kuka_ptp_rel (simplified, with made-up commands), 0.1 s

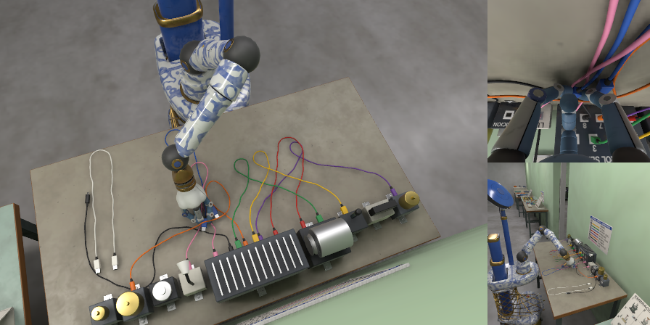R joints 153 -43 114 114 89 51 -154, 577 -154 10, 54 4 -84, 33 91 26, 15, tips 0 -1 141, 3 24 145, 18 -10 95. Torso joints 401. Base. Camera 861 -139 1086, -37 16 -92, 34 94 2

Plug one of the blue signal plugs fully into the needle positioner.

GRIP(17.5)
SET_thumb({thumb_x 0.0, thumb_y -36.2, thumb_z 19.4})
SET_index({index_x 18.5, index_y 32.2, index_z 7.6})
